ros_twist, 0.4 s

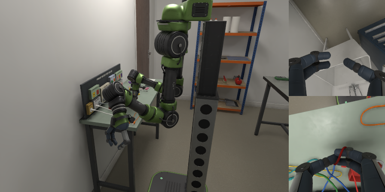R 421 -288 929, 5 -1 -100, 8 100 -1, 0, tips 0 -3 128, 12 3 130, -12 3 130. L 254 521 1052, 9 28 -96, -85 52 7, 27, tips 0 22 129, 12 -21 131, -12 -21 130. Base. Camera -27 1114 1544, 24 -90 -37, -97 -26 0

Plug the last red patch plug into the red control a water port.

right_twist: {linear: {x: -0.001, y: 0.000, z: -0.058}, angular: {x: 0.00, y: 0.03, z: 1.32}}
right_gripper: {position: 0.000}
right_thumb: {thumb_x: 0.000, thumb_y: 0.000, thumb_z: 0.000}
right_index: {index_x: 0.000, index_y: 0.000, index_z: 0.000}
right_middle: {middle_x: 0.000, middle_y: 0.000, middle_z: 0.000}
left_twist: {linear: {x: -0.001, y: 0.000, z: 0.000}, angular: {x: 0.00, y: 0.00, z: 0.00}}
left_gripper: {position: 0.027}
left_thumb: {thumb_x: 0.000, thumb_y: 0.000, thumb_z: 0.000}
left_index: {index_x: 0.000, index_y: 0.000, index_z: 0.000}
left_middle: {middle_x: 0.000, middle_y: 0.000, middle_z: 0.000}
cmd_vel: {linear: {x: 0.000, y: 0.000}, angular: {z: 0.000}}
